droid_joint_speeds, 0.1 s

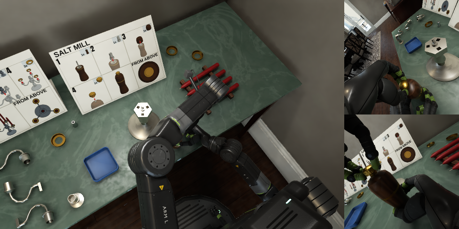R joints -5 10 -12 124 -151 42 -121, 437 -55 61, 32 88 -34, 94 -34 -1, 38, tips 16 20 124, 24 73 125, 6 74 125, -10 43 56, -22 42 51. L joints 111 -15 -108 62 108 -115 168, 438 -53 176, 1 1 -100, 12 -99 -1, 18, tips 14 -30 124, 24 -63 126, 6 -62 125, -10 -43 56, -22 -42 51. Torso joints 276. Base. Camera 170 187 1055, 33 -25 -91, -50 -86 6

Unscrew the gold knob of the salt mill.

[0.00, 0.00, 0.00, 0.00, 0.00, 0.00, 0.00, 0.76, 0.000, 0.000, 0.000, 0.000, 0.000, 0.000, 0.000, 0.000, 0.000, 0.000, 0.000, 0.000, 0.000, 0.000, 0.000, 0.00, 0.00, 0.00, 0.00, 0.00, 0.00, 0.00, 0.97, -0.009, 0.109, 0.055, 0.011, -0.061, 0.023, 0.004, -0.051, 0.023, 0.000, 0.000, 0.000, 0.000, 0.000, 0.000, 0.000, 0.000, 0.000, 0.00]
